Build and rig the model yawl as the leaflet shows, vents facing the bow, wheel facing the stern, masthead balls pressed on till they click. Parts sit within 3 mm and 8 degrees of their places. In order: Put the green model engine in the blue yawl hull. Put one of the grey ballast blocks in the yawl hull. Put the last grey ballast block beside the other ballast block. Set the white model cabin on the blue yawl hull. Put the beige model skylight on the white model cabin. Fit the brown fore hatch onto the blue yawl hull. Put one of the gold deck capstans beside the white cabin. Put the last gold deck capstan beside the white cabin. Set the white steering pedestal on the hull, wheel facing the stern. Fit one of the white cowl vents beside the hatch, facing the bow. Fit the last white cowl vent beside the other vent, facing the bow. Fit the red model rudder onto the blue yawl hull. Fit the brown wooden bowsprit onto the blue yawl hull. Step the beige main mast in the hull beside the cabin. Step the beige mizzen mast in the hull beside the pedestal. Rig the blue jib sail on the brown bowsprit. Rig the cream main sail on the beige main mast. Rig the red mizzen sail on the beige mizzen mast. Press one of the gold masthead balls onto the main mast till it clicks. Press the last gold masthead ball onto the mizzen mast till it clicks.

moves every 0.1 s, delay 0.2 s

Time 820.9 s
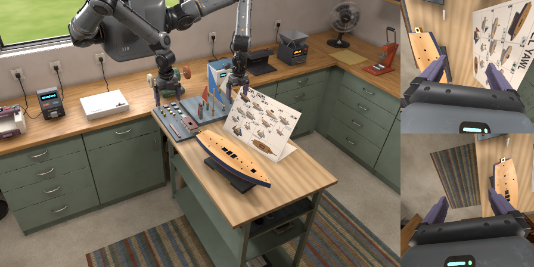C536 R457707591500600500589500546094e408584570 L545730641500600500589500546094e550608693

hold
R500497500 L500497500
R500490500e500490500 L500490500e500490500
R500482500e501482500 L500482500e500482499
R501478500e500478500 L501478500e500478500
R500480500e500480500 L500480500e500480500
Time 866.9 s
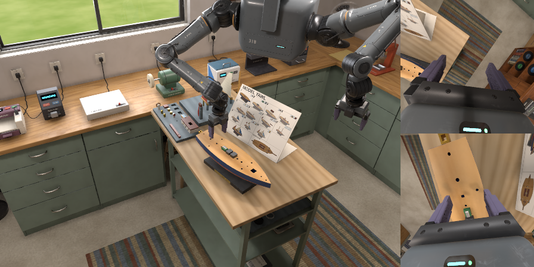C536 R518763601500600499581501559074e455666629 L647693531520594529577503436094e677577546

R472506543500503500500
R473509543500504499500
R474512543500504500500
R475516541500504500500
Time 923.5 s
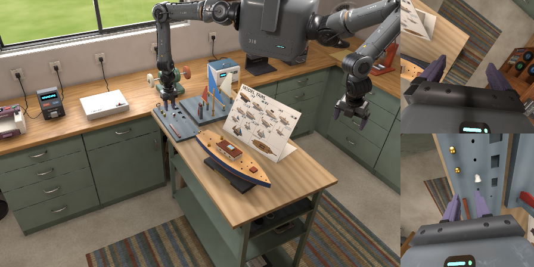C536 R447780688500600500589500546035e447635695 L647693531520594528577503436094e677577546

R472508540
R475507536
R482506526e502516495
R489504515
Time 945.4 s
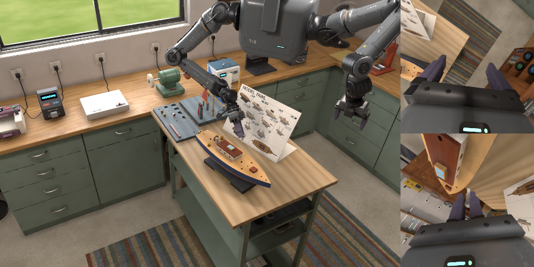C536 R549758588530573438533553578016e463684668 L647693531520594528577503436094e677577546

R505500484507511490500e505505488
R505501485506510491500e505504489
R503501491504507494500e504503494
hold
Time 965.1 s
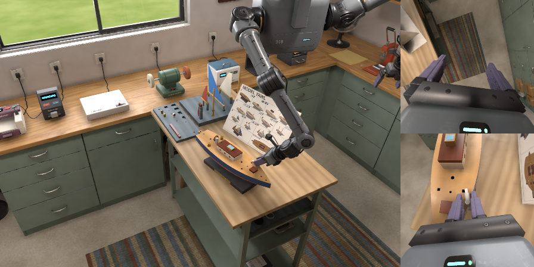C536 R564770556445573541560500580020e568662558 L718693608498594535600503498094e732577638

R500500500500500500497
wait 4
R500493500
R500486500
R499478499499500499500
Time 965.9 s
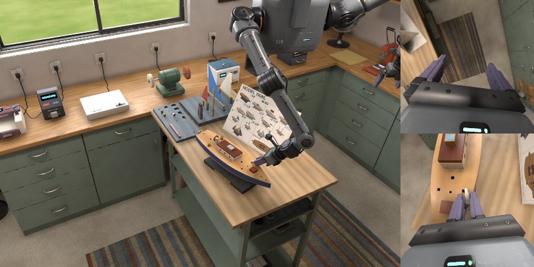C536 R564770556445573541560500580017e568662558 L718693608498594535600503498094e732577638

R498475501498501498500
R497483501494502494500
R498494502491503490500e460476484
R498498502490503488500
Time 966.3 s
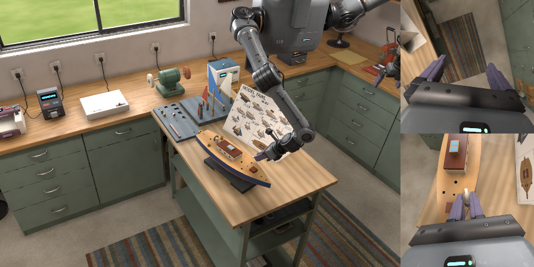C536 R564762556447575539560501580017e561653552 L718693608498594535600503498094e732577638

R499498502489503488500
R498498502489503488500
R497499503489503488500e453493501
R497500502489504487500e450500506
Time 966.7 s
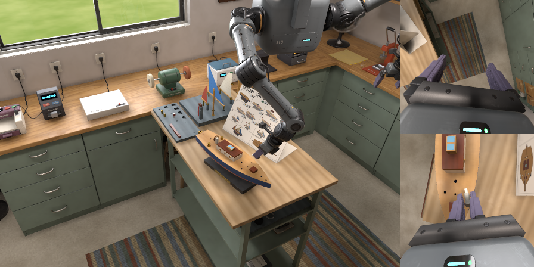C536 R563760557462588528564503577017e542644546 L718693607498594535600503498094e732577638

R496500503489504487500e450503510
R496500502489503488500e452504513
R496500502489503488500e456504515
R496501502489503488500
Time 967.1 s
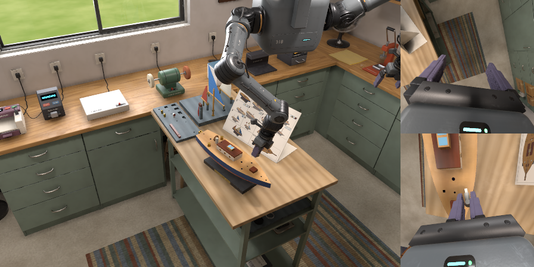C536 R562759558480597513568504573017e521643549 L718693607498594535600503498094e732577638

R497501502489503488500
R497502503489503488500
R497502503489503488500e459506527
R497502502489503487500
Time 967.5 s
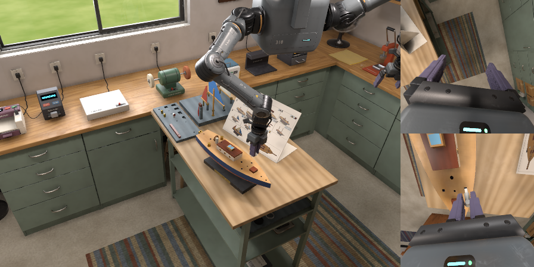C536 R561760559498600497572503569017e503644556 L718693608498594535600503498094e732577638

R497502501488503487500e461507534
R497502501488503488500e464509536
R497503502489503488500
R495506502493502492500e482507523
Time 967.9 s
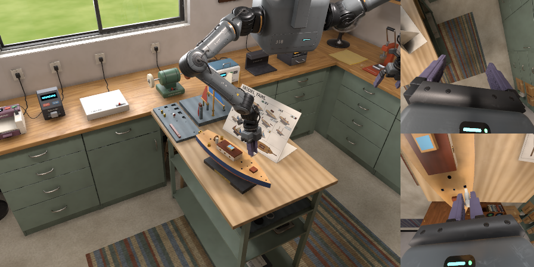C536 R559760559516596479576501565017e486646569 L718693607498594535600503498094e732577638

R494508503
R497506502
hold
hold
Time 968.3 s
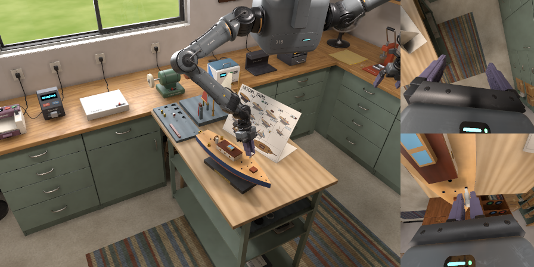C536 R557763561525592469578500562017e478649579 L718693608498594535600503498094e732577638

hold
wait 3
R501503498501499500500
R503505496502499500500
R504506494
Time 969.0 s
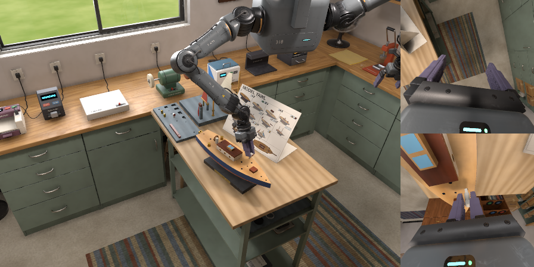C536 R557763561526591469578499562017e478650579 L718693608498594535600503498094e732577638

R504505494501500499500
R503503497
R501501499500500500500
hold
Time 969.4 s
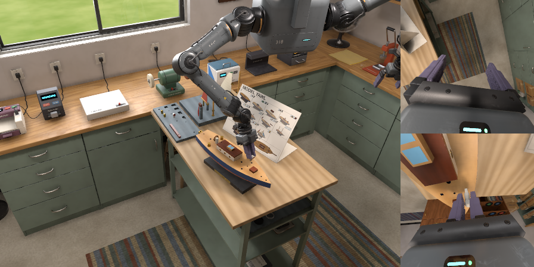C536 R558766559526592471578498563017e480651577 L718693608498594535600503498094e732577638

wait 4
R500500499
R501501498
R501501498
R501501499
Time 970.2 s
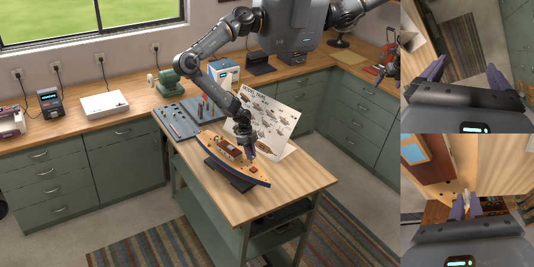C536 R559766558526592471578498563017e481651577 L718693608498594535600503498094e732577638

R501501499
R501501499
R500502499
R500502499
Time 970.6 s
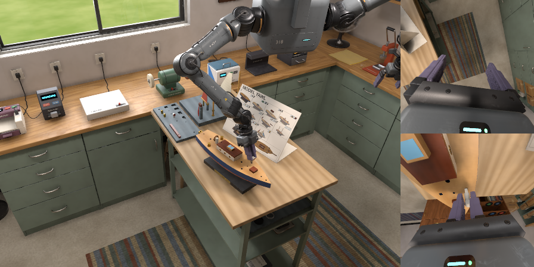C536 R559767558526592471578498563017e481651576 L718693608498594535600503498094e732577638

R501501499
hold
R500501500498500498500
R500501500496500496500
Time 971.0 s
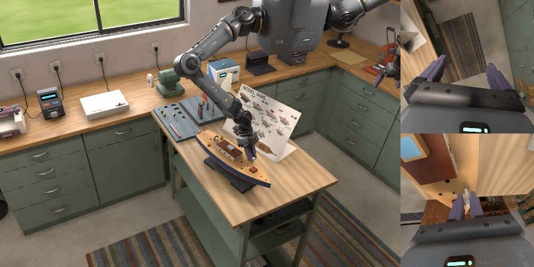C536 R559767557526592471578498563017e482652576 L718693608498594535600503498094e732577638

R499501502495500496500
R499500501494500496500
R499501501494500495500e493506512
R499502501495500495500
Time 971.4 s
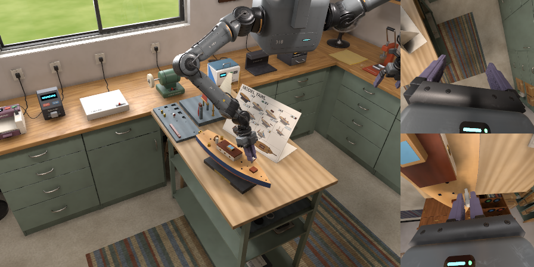C536 R559768557530590467578497563017e480653578 L718693608498594535600503498094e732577638

R499501502495500496500
R499501501494500496500
R498502502494500495500
R498501501495500496500
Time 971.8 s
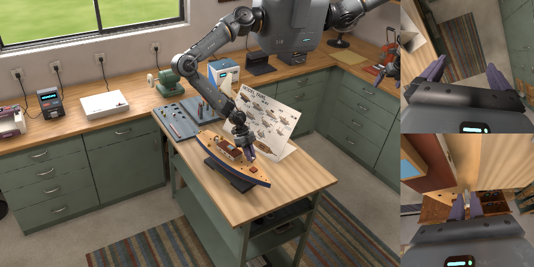C536 R559768558536584459577497563017e478655582 L718693607498594535600503498094e732577638

R499500501497500498500
R500500500499500499500
hold
hold
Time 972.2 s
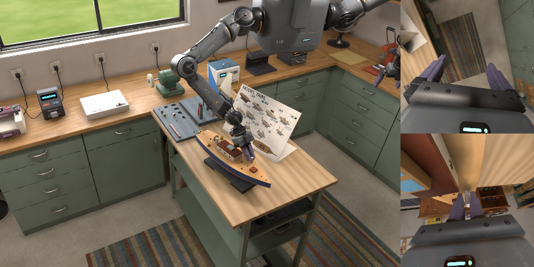C536 R558768558540579454577498564017e478657584 L718693608498594535600503498094e732577638

hold
R500502500501500501500
R500504500503500502500
R501504499502500502500
R501503499501500501515
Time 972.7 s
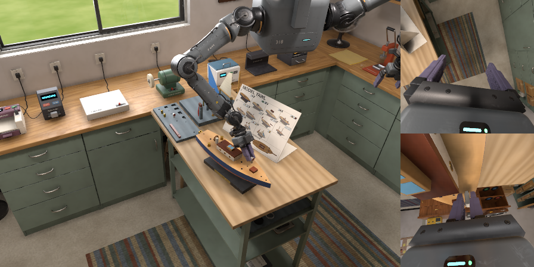C536 R558769559540579454577498564017e478657584 L718693608498594535600503498094e732577638

R500502500
hold
hold
hold
